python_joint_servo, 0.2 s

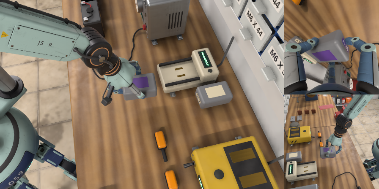R joints -56 18 115 -18 24 -90, 285 423 990, 21 26 -94, -93 35 -11, 75, tips 0 -45 146, 39 23 146, -39 24 146. Torso joints 279. Camera 531 137 1644, -28 37 -88, 84 54 -4
arm.servo_j([-0.975, 0.318, 2.008, -0.320, 0.414, -1.572])
arm.gripper.move(0.075)
arm.move_thumb(0.000, -0.045, 0.146)
arm.move_index(0.039, 0.023, 0.146)
arm.move_middle(-0.039, 0.024, 0.146)
torso.move(0.279)

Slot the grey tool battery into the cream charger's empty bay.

arm.servo_j([-1.017, 0.398, 1.852, -0.284, 0.481, -1.597])
arm.gripper.move(0.060)
arm.move_thumb(0.000, -0.010, 0.134)
arm.move_index(-0.004, -0.002, 0.124)
arm.move_middle(0.004, -0.003, 0.124)
